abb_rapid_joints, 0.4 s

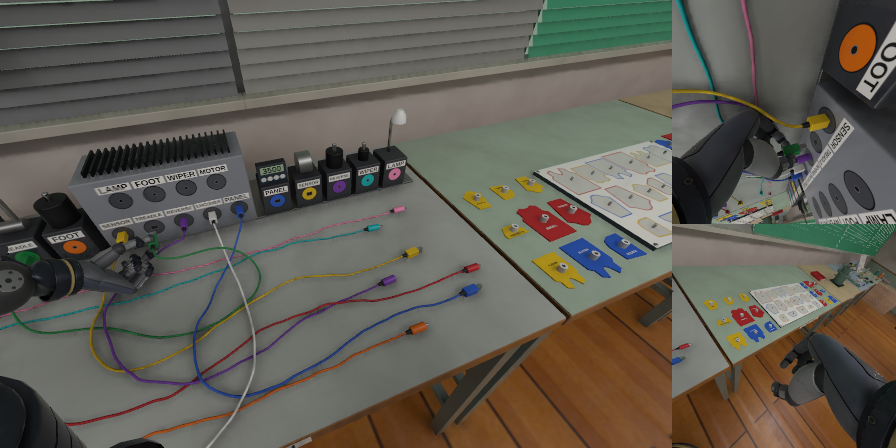R joints 87 86 -46 119 -92 93 -123, 430 -381 1090, 8 24 -97, 94 -34 -1, 13, tips 15 27 125, 15 67 126, 7 43 74, -10 40 66, -22 39 60. L joints 80 120 -109 118 -63 13 -42, 394 526 852, 99 -17 0, -1 -2 100, 3, tips 16 -33 124, 16 -59 126, 7 -44 65, -10 -42 58, -22 -41 52. Torso joints 579. Base. Head 20 43. Camera 128 28 1297, 69 25 -68, 34 -94 0
T_ROB_R: MoveAbsJ [87.0,86.1,-46.2,119.0,-92.0,93.1,-123.2], vmax, fine, tool0;
T_ROB_R: g_MoveTo 13.1;
T_ROB_R: Set_thumb [14.9,27.1,124.6];
T_ROB_R: Set_index [15.0,67.1,125.6];
T_ROB_R: Set_middle [6.7,43.3,74.0];
T_ROB_R: Set_ring [-9.8,40.1,66.1];
T_ROB_R: Set_little [-21.6,39.2,59.7];
T_ROB_L: MoveAbsJ [80.2,119.7,-109.1,118.0,-63.0,13.1,-42.4], vmax, fine, tool0;
T_ROB_L: g_MoveTo 3.4;
T_ROB_L: Set_thumb [15.9,-33.2,124.2];
T_ROB_L: Set_index [15.7,-59.0,125.5];
T_ROB_L: Set_middle [6.7,-44.3,64.7];
T_ROB_L: Set_ring [-10.3,-41.8,57.8];
T_ROB_L: Set_little [-21.9,-41.2,52.5];
Set_torso [579.1];
Set_base [0.0,0.0,0.0];
Set_head [20.0,42.5];

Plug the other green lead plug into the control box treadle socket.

T_ROB_R: g_MoveTo 13.0;
T_ROB_R: Set_thumb [15.0,27.7,123.9];
T_ROB_R: Set_index [14.8,66.3,125.3];
T_ROB_R: Set_middle [6.6,43.4,74.2];
T_ROB_R: Set_ring [-9.9,40.2,66.3];
T_ROB_R: Set_little [-21.4,39.2,59.7];
T_ROB_L: MoveAbsJ [81.0,118.8,-109.6,116.5,-61.8,13.7,-42.2], vmax, fine, tool0;
T_ROB_L: g_MoveTo 0.0;
T_ROB_L: Set_thumb [15.7,-40.0,122.3];
T_ROB_L: Set_index [16.7,-52.7,123.6];
T_ROB_L: Set_middle [6.7,-44.3,64.9];
T_ROB_L: Set_ring [-10.4,-41.7,57.6];
T_ROB_L: Set_little [-20.9,-40.7,52.0];
